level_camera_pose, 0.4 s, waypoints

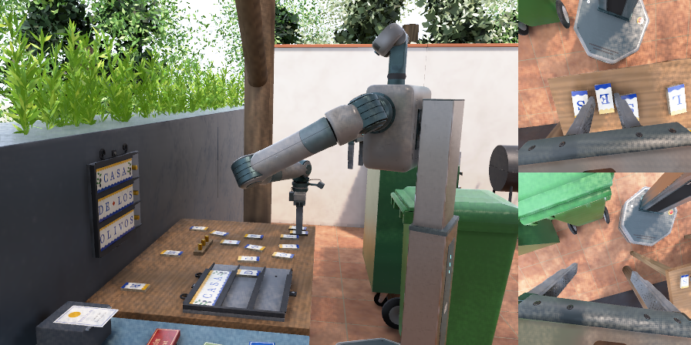R 483 331 2052, 0 100 0, -56 0 -83, 128. L 174 546 1675, 0 100 0, -14 0 -99, 46. Base. Camera 1367, 0 18 98, 100 -1 0
R621583763500600500444500417128 L544636669500600500486500401046 B500500500

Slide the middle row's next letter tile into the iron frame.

L544638669
